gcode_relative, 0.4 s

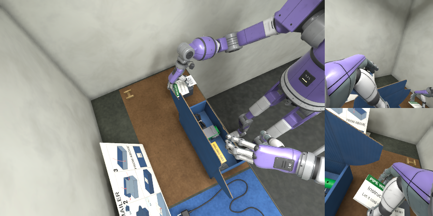R 505 -306 147, -21 32 -92, 95 -13 -27, 69, tips 16 4 124, 21 88 125, 3 88 125, -12 88 122. L 496 131 475, -2 -77 -64, -95 21 -22, 96, tips 15 12 123, 21 -106 124, 4 -106 125, -13 -107 122. Base. Camera 745 205 1020, -10 -45 -89, -91 40 -10

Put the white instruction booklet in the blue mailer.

T1 G91 G1 X-33.9 Y92.1 Z26.3 A1.6 B2.9 C1.1 S54.4
